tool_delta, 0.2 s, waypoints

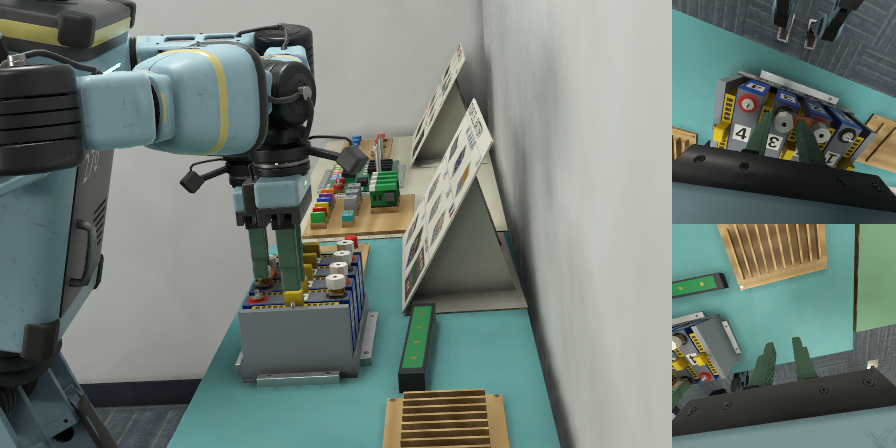R -81 364 1143, 0 100 -2, -9 -2 -100, 24. L -144 437 1432, 0 100 -1, -2 1 100, 33. Base. Camera 572, -2 26 97, 100 9 0

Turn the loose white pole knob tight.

L500500500499500444500
